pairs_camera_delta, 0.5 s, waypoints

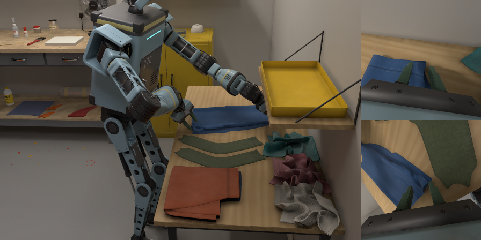R 58 18 1889, 51 61 60, -59 76 -27, 41. L 494 -36 1967, 76 50 42, -2 66 -75, 41. Base. Camera 1717, -4 -89 -45

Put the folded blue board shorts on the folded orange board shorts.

R: position x=+12 y=-32 z=-20 rotation rx=-5.0 ry=-12.5 rz=-6.5 grip=+9 | L: position x=-26 y=-35 z=-10 rotation rx=+3.7 ry=+5.7 rz=+8.8 grip=+9 | base forward=+0 left=+0 turn_left=+0.0
